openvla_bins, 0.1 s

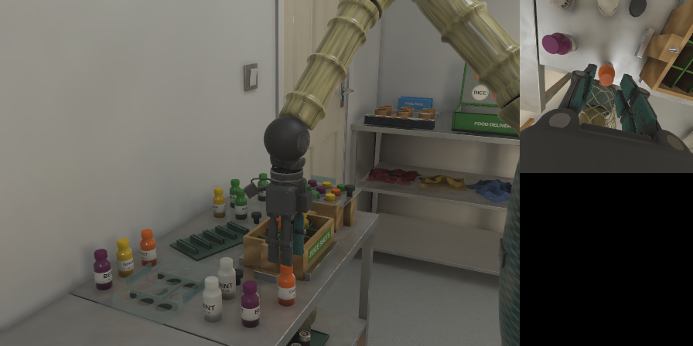R 53 156 1026, 1 95 30, 47 -27 84, 42. Base. Camera 1399, -1 -95 -30

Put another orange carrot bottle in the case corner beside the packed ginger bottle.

128 134 130 128 128 128 96 128 128 128
